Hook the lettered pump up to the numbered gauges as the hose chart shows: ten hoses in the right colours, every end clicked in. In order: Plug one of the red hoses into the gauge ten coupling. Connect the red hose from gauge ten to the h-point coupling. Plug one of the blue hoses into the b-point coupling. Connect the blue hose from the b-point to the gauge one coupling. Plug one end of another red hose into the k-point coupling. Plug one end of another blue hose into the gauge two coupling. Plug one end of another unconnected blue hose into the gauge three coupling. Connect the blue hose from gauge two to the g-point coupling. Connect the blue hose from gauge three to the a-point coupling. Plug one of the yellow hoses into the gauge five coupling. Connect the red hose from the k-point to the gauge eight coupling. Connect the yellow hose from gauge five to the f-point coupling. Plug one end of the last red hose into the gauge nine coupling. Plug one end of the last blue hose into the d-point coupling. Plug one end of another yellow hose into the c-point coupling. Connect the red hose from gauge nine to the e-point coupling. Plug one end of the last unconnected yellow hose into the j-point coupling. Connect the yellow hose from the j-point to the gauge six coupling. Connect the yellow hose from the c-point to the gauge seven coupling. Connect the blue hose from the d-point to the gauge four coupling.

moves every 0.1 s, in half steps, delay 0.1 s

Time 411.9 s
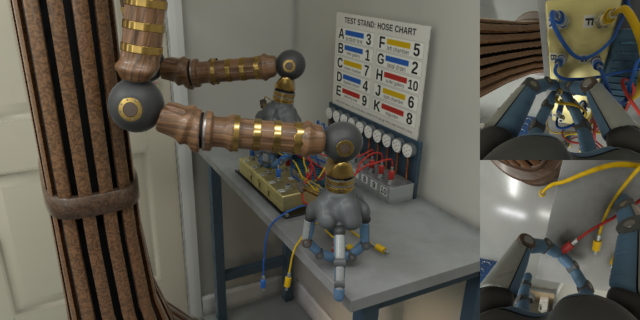C523 R551657486500600501599500490000t500491661i625500672m500509661r384500677e448567490 L520639584479598493536514592011t500515676i515500677m499485676r485500676e432570609

R490428528508498499500t500507494i491500504m500487490r505500502 L498490502t500523503i524500503m501476503r475500503
R486432546518494502500t500509493i492500504m500485488r501500501 L498486502499500496500t500517502i512500502m500488502r481501503
R484440563529492502500t500511491i496500502m500482485r498500499 L498476502499500492500t500513502i503500501m500497501r487501502
R485446569534490501500t500513489i499500501m500479482r497500499 L501466504499498492500t500508501i498500500
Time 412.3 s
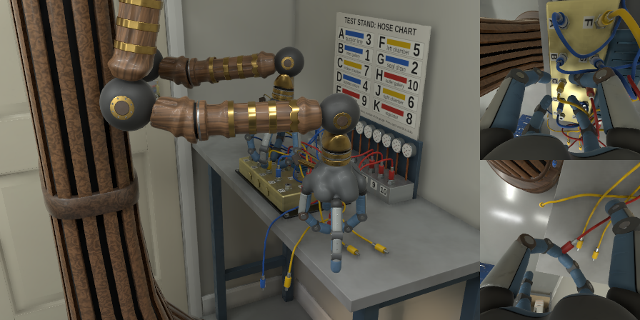C523 R549643494500599510600501493000t500491661i615500677m500509661r388500679e445566489 L520637585481598493537514592057t500539678i538500679m500462679r461500678e431570609

R483448571536490501500t500515487m500477479r497500499 L504456503497498492500i498500500m500502500r496500501
R485448571536490501500t500516485m500475476 L508448503497498492500t500500501r503500500
R485448571537490503500 L509442505497496492500t500494500r507500500
R483448571537490503500 L509440505495494493500t500492499r508500499
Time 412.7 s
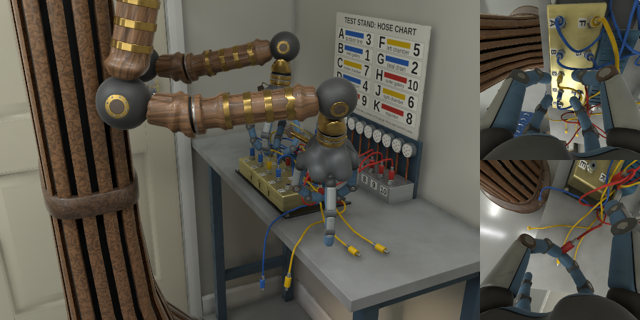C523 R546631510498594535600502501000t500491661i615500677m500509661r385500677e443566490 L522626585488599491536513592060t500544680i536500679m500464679r457500679e429570610

R484450573538490501500 L510440503491490493500t500493499
R484450573538490501500 L510444501488484498500
R483450571536490501500 L508450501484478500500
R487452566533492502500 L508460499482476500500r501500500
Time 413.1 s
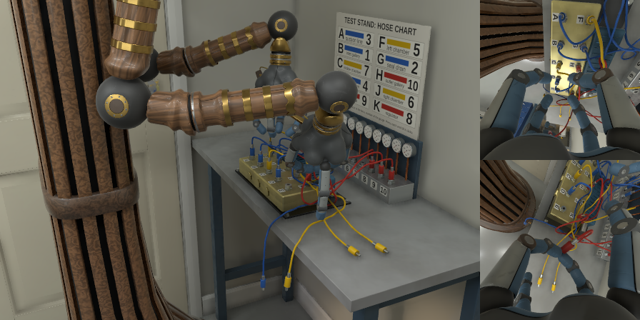C523 R542620527494581559600501509000t500491661i615500677m500509661r385500677e442566491 L525613585493598482527519594052t500536679i536500679m500464679r463500679e429570610

R488454558527494502500 L506468497482476502500
R490460546516496500500 L505472495482478504500
R492470533 L505472495482478504500
R494482517 L506472497480476505500
